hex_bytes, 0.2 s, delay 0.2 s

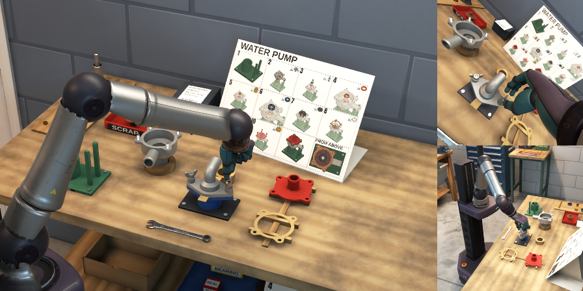R 41 1064 1477, -7 100 1, 15 0 99, 15, tips 15 32 125, 24 62 125, 6 61 125, -10 40 66, -21 39 59. Base. Camera 1187, 1 56 83, 100 -2 0

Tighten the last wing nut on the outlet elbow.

8007FD8067E6857695D86800800800800800800800800800800800800800800800800800800
